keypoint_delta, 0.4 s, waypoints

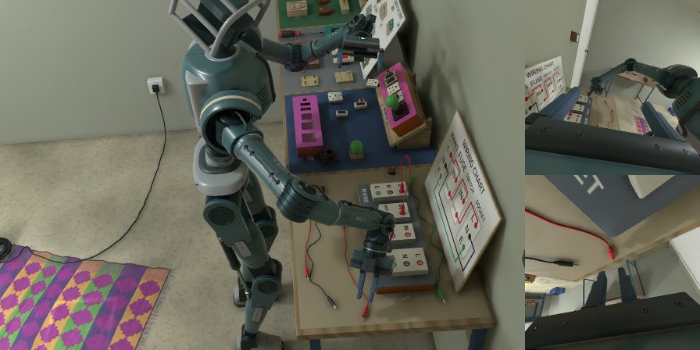R 146 1439 1037, -26 76 -59, 92 0 -40, 21. L 195 1090 1632, -13 7 -99, -98 -14 12, 110. Base. Camera 2320, -6 68 73, 100 9 0

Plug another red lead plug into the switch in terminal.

R503547490498498499497498499 L500500500 B500500500
